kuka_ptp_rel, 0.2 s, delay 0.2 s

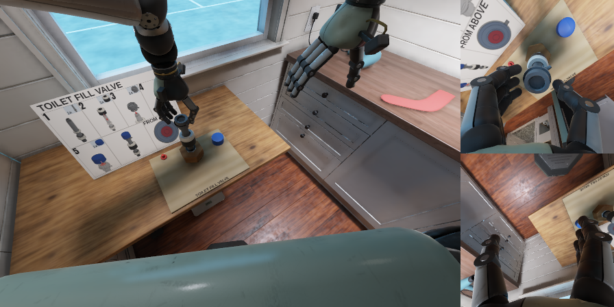R joints -19 146 41 108 -76 51 55, 462 -266 1210, 0 0 -100, 0 100 0, 126, tips 0 -75 145, 23 74 147, 0 74 147, -23 74 147. L joints 133 16 -128 98 -61 37 -124, 542 109 1066, 1 2 -100, -36 -93 -2, 56, tips 0 36 145, 23 -34 146, 0 -38 146, -23 -34 146. Torso joints 720. Camera 127 -9 1436, 57 -6 -82, -11 -99 0

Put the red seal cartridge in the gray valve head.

R: PTP_REL {A1 -0.03, A2 0.07, A3 0.02, A4 -0.06, A5 0.00, A6 0.03, A7 0.00}
L: PTP_REL {A1 2.00, A2 4.36, A3 -0.81, A4 0.98, A5 -2.85, A6 0.59, A7 3.92}
L: GRIP(38.2)
L: SET_thumb({thumb_x 0.0, thumb_y -1.7, thumb_z 0.1})
L: SET_index({index_x 0.0, index_y 1.2, index_z 0.1})
L: SET_ring({ring_x 0.0, ring_y 2.0, ring_z 0.2})
